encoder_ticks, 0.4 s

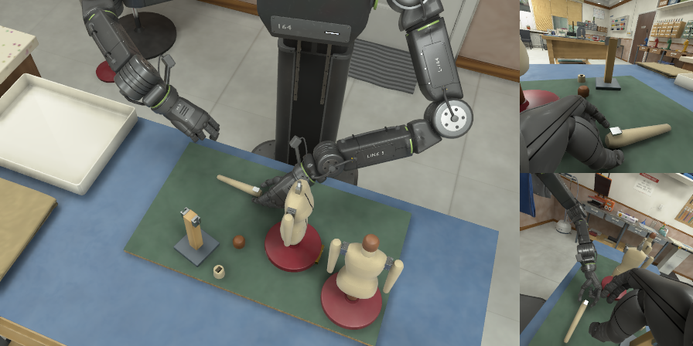R joints 88 65 -88 108 122 -66 -29, 433 -190 245, -29 11 -95, 34 94 0, 37, tips 13 15 104, 20 64 105, 5 64 105, -9 33 55, -18 33 50. L joints 43 33 -83 101 27 -24 86, 437 -63 31, -20 -70 -68, -96 27 0, 24, tips 12 -14 105, 13 -63 106, 5 -37 62, -9 -34 56, -18 -33 50. Torso joints 754. Base. Camera 1163 92 1149, -57 -12 -81, -20 98 0
3044,2792,1049,3271,3440,1301,1716,37,13,15,104,20,64,105,5,64,105,-9,33,55,-18,33,50,2541,2422,1102,3196,2354,1774,3022,24,12,-14,105,13,-63,106,5,-37,62,-9,-34,56,-18,-33,50,754,0,0,2048

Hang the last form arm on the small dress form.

3044,2791,1049,3271,3440,1301,1716,37,13,14,104,20,64,105,5,64,105,-9,34,55,-18,33,50,2532,2415,1107,3190,2344,1772,3023,12,13,-21,105,13,-54,106,5,-37,62,-8,-34,56,-18,-33,49,754,0,0,2048
